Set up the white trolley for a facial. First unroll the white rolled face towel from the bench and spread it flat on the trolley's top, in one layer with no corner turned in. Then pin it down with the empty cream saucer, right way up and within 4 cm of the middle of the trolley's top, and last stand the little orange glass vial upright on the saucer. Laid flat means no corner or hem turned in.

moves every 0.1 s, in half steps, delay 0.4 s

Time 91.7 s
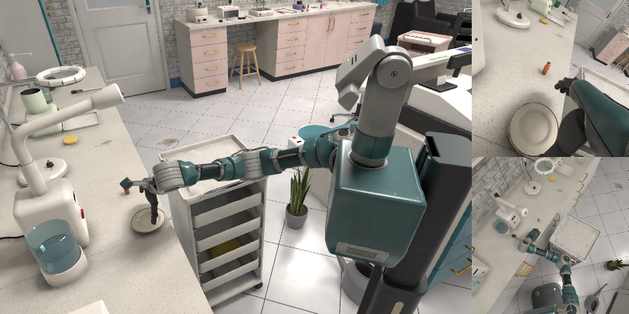C534 R427673431477597497460493591096t515474615i521619616m504621616r488621613l472617592e511655459

R489544493i500499500
R498538497
R501532497t500502501i500499501r500498501l500499501
R502524499t500506503i500497502m500499501
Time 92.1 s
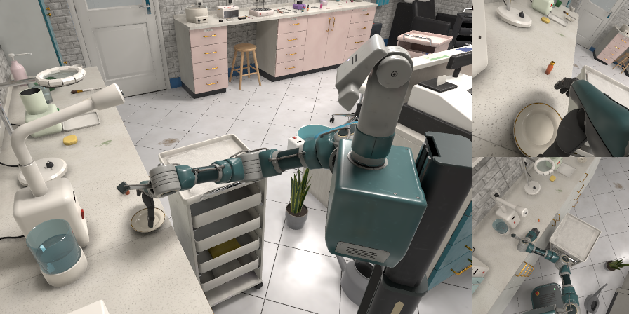C534 R424677431477597497460493591096t515474615i521620616m504620617r488621614l472616593e510655456

R501516497t500501501i500499500m499500500
Rt500499500m500499501
Ri500501499
Ri500501500
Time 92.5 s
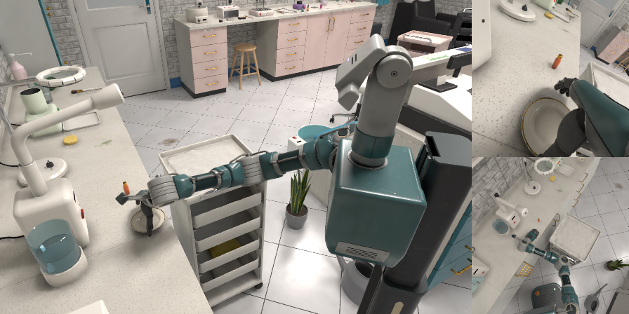C534 R423686430477597497460493591096t515475616i521618616m504619617r488620614l472616593e511658455

Rt500499499
Rt500505503i500497503m500495504r499495503l500495504
Ri500496503m500495503
Ri500495503m500495503r500495503
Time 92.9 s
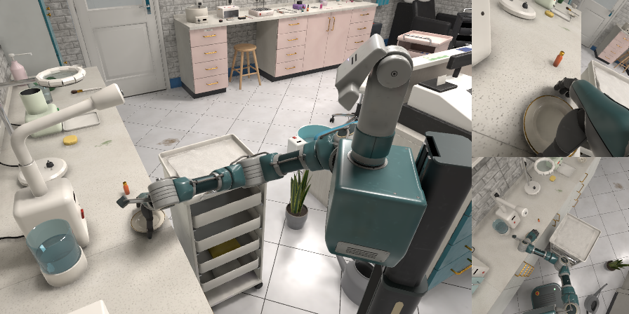C534 R423687430477597497460493591096t515476617i521618616m504618618r488619615l472615594e512659455

R502500499i500493504m500494503r500495503l500495504
Rt500503501r500496503l500495504
Ri500495503m500495503r500496503
Rt499507503i500494503m500495502r500495502l501494503
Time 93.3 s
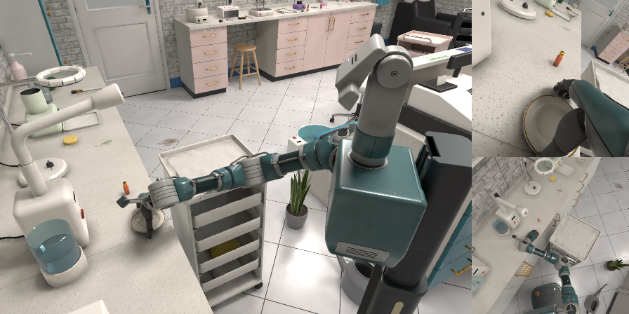C534 R423687430477597497460493591096t515478619i521614619m504614621r487614617l472611598e512659455

Rm500494502r500494501l501495503
Rt499506503i500495502m500493501r500494501l500497502
Rt500502500i500496501r500495500l499500500
Ri500496501r500494500l500499501
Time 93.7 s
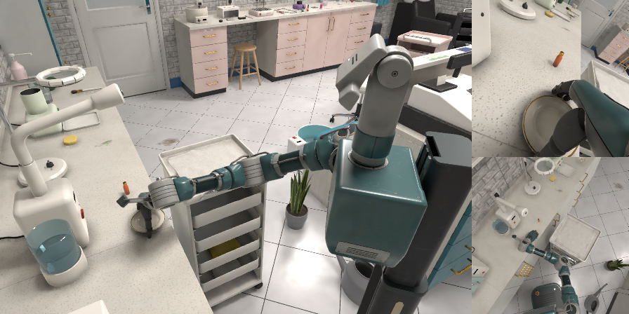C534 R423687430477597497460493591096t516480619i521609623m504611624r487610621l472606601e512659455

Rr500494500l500496502
Ri500501500r500493501l500495502
Rt499500500i500501500m500493501r500493501l500497501
Rr500493501
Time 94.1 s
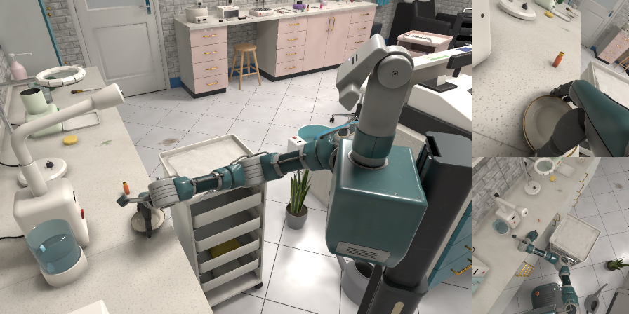C534 R423686430477597497460493591096t516482620i521603625m504606624r488604621l472601604e512658455

Rm500493501l500503499
Ri500501500m499494501r500499500l500498501
Rl500499501
Rm499494500l500501499
Rl500499501
Rl501496502
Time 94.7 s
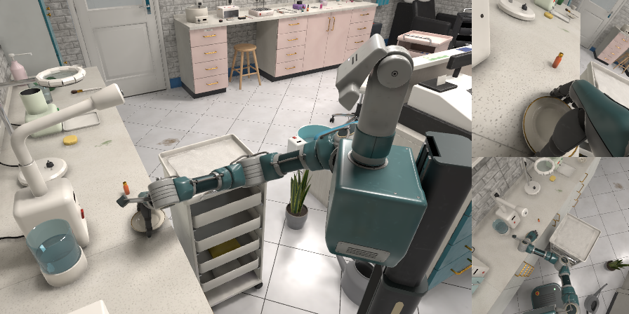C534 R422686431477597498460492591096t515481619i521603625m505603625r488598621l472598606e511658455

Rm500493501l500495502
hold
Rl500495501
Rt500504501i500499500m500497501r500498501l500505498
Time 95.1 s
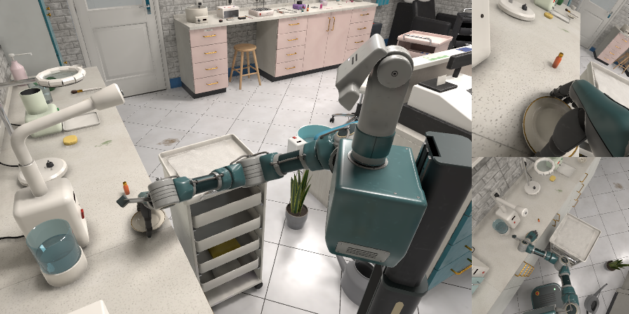C534 R422686430477597498460492591096t515481619i521603625m504601624r488599621l472596607e511658455

Rt500507502i500498501
hold
Rt499505502m499496501
Rr500498500
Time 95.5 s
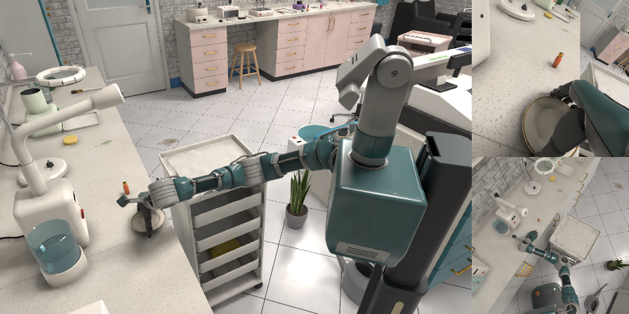C534 R422686431477597498460492591096t515480619i521603625m505600625r488598621l472590609e511658455

Rt499503501
hold
R502506496
R502504496
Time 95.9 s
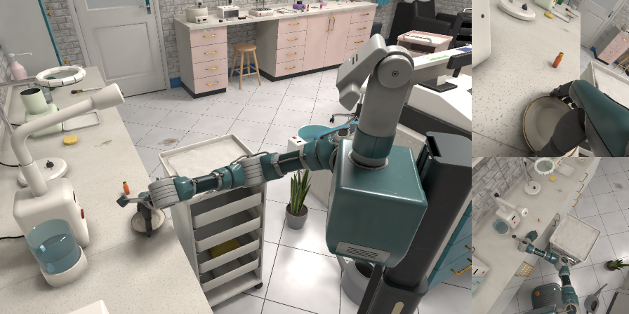C534 R423686430477597498460492591096t516483620i521602626m504601625r487599621l472596607e511658455

R502502496
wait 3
R502500496
hold
R501498497
R501496497
R501494497
R501492497t498502500m501496500
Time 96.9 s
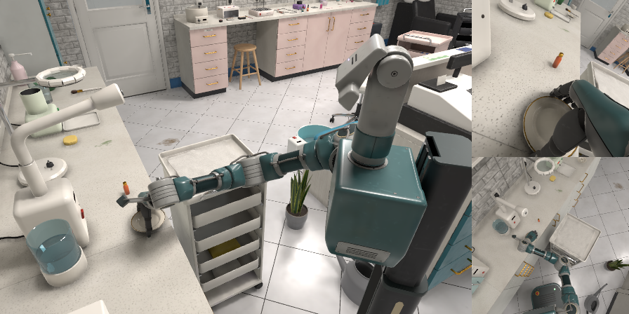C534 R423686430477597498460493591096t516484620i521602626m504601625r487599621l472596607e511658455

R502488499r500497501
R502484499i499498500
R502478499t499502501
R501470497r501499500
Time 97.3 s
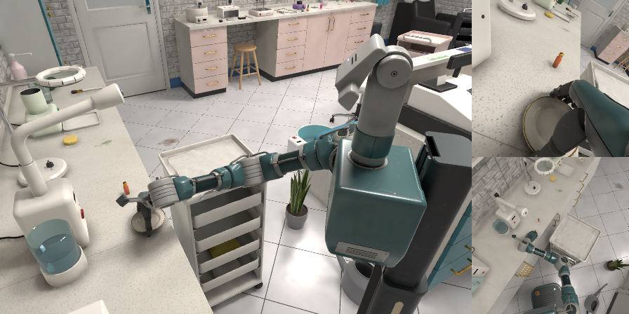C534 R423686430477597497460493591096t516483620i521602626m504600625r487599621l472596607e511658455

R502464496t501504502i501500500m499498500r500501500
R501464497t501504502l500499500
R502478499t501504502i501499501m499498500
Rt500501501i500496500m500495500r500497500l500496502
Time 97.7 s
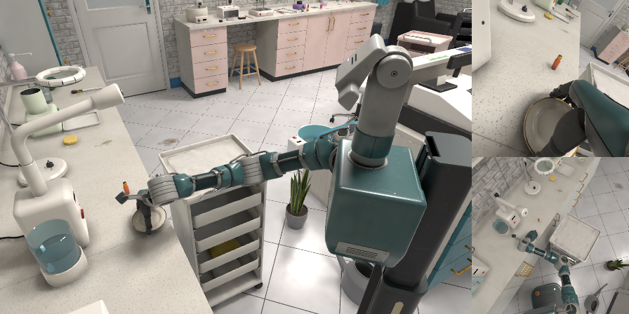C534 R423682430477597497460493591096t514485620i520599626m505597625r487597622l472596607e510657455

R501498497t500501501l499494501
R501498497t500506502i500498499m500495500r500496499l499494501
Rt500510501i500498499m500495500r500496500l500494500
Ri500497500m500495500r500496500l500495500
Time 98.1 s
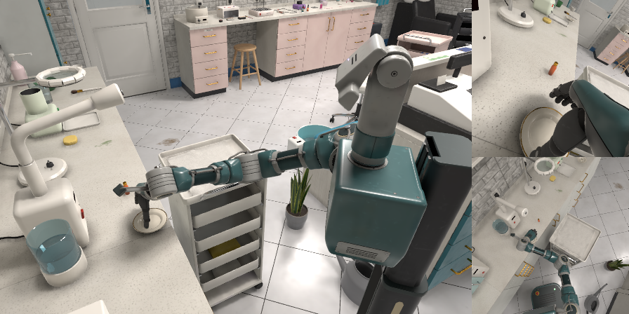C534 R423677430477597497460493591094t515488622i521600626m504596625r487598622l473593608e509655455

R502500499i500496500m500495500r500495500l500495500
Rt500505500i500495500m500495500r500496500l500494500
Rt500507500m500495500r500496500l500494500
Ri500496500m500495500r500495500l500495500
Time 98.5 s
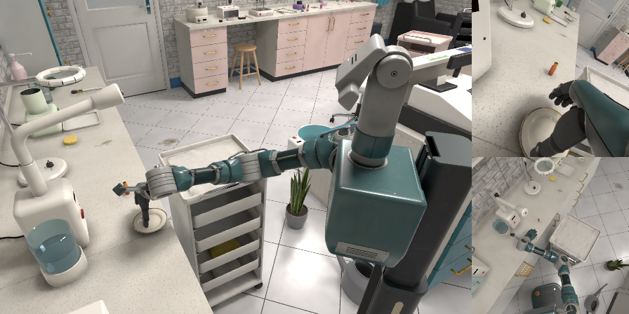C534 R423677430477597497460493591084t515493624i521595626m504590625r488593622l472586609e509655455

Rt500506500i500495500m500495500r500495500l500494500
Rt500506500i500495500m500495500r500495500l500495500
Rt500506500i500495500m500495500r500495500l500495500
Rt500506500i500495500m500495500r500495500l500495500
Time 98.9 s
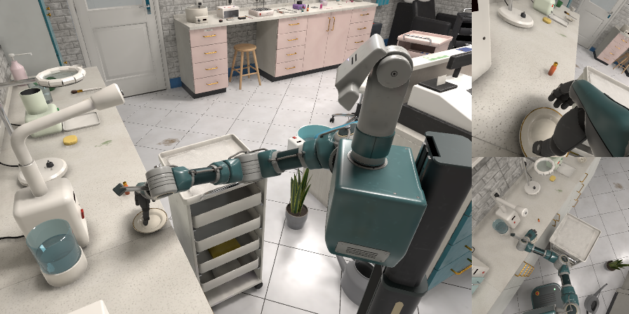C534 R423677430477597497460493591070t515501624i521590625m504583625r488588622l473579609e509655455

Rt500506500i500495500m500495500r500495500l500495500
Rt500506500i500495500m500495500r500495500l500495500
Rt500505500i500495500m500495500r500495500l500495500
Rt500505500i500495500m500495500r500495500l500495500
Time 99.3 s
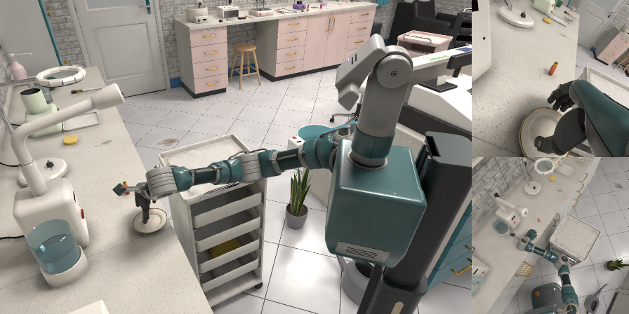C534 R423677430477597497460493591057t515509624i521584625m504577625r488582622l472572609e509655455

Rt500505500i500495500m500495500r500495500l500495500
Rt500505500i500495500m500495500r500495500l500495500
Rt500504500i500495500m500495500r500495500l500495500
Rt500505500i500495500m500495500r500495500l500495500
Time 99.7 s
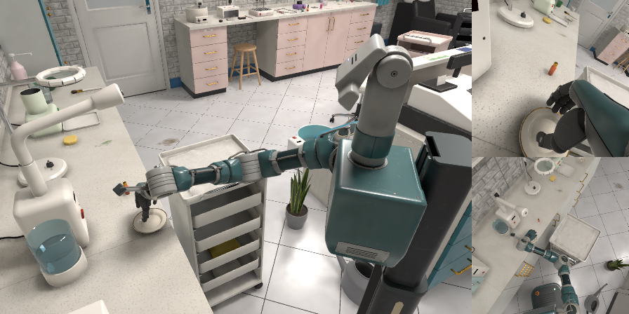C534 R423677430477597497460493591043t515516624i521577625m504570625r488575622l472565609e509655455

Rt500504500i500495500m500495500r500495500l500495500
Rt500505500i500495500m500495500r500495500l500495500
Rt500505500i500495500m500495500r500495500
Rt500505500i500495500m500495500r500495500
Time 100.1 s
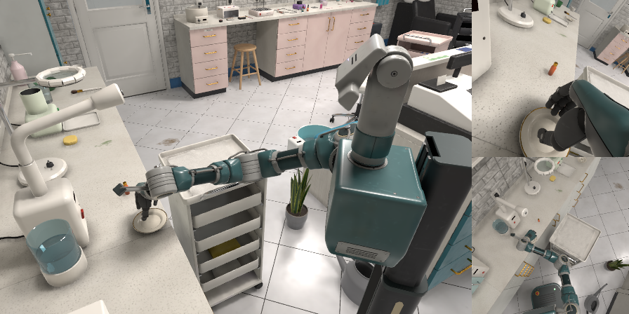C534 R423677430477597497460493591031t515521624i521571625m504564625r488569622l472559609e509655455

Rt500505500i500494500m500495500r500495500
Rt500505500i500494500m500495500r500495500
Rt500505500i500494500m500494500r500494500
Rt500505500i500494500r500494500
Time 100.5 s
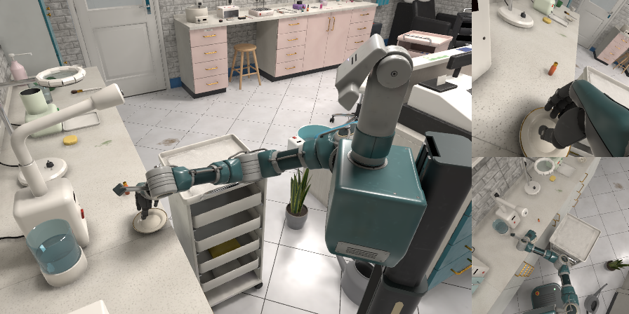C534 R423677430477597497460493591020t515527624i521565626m504558625r488563622l472554609e509655455

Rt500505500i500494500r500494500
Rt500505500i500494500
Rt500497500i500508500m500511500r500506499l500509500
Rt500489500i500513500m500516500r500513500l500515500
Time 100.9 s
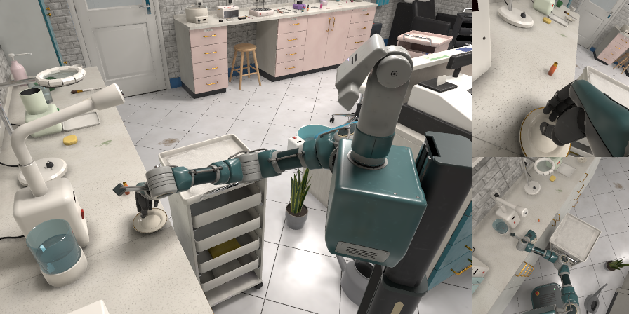C534 R423677430477597497460493591007t515533624i521558626m504552626r488556622l472553609e509655455

Rt500484500i500519499m500520501r500519501l500520500
Rt499481500i500518500m500517500r500518500l500519500
Rt500481500i500518500m500516500r500518500l500519500
Rt500482500i500517500m500518499r500520499l500518499
